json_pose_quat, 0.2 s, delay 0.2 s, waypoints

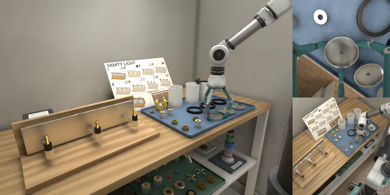R 351 -446 17, 0 0 -100, 0 -100 0, 83, tips 0 -47 199, 42 24 200, -42 24 200. Base. Camera 36 349 369, 66 -69 -30, -73 -68 -3
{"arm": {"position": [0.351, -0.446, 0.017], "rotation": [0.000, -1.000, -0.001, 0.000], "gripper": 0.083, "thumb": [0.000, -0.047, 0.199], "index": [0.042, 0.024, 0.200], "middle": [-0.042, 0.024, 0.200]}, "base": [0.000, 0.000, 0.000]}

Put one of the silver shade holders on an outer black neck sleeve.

{"arm": {"position": [0.356, -0.427, 0.067], "rotation": [-0.001, -1.000, 0.004, -0.001], "gripper": 0.066, "thumb": [0.000, -0.031, 0.197], "index": [0.023, 0.013, 0.197], "middle": [-0.022, 0.013, 0.197]}}
